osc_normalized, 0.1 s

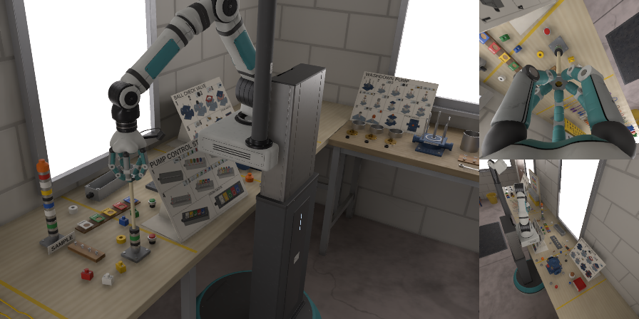R 208 499 1077, -1 0 -100, 2 100 0, 24, tips 0 -20 146, 20 -7 146, 12 15 146, -12 16 146, -20 -6 146. Base. Camera -692 1415 1744, 45 -78 -43, -86 -51 4

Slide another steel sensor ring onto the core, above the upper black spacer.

[0.003, -0.002, -0.031, 0.012, 0.033, 0.000, 0.89, 0.000, -0.015, 0.009, 0.015, -0.005, 0.013, 0.009, 0.013, 0.012, -0.009, 0.013, 0.013, -0.016, -0.007, 0.013, 0.000, 0.000, 0.000]
